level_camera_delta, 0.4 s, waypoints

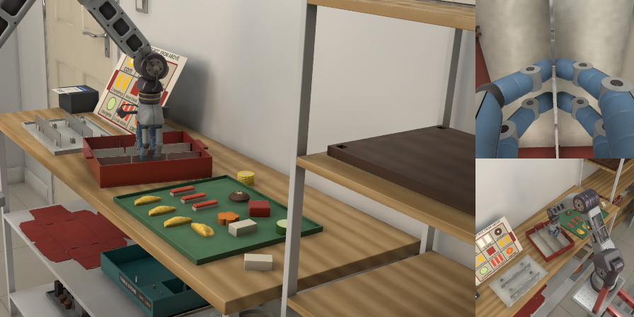R -223 604 1829, -2 100 0, -35 0 94, 0, tips 18 -6 145, 18 6 146, -18 6 146, -18 -6 146. Base. Camera 657, 1 31 95, 100 -4 0

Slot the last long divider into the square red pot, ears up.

R500504500500500500500t500499500i500501501m500501501r500500500
